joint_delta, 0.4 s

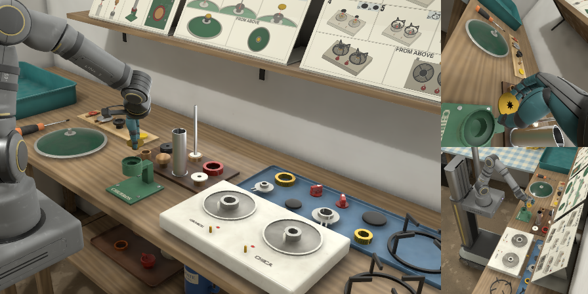R joints -48 17 -57 121 66 51 -106, 445 66 951, 1 0 -100, 57 82 0, 40, tips 13 12 105, 18 65 105, 3 65 105. Torso joints 542. Base. Camera -252 -895 1499, 66 61 -43, 69 -73 2

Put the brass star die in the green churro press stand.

R513444473567458495450485t500511499i500493499m500495499 B500500500
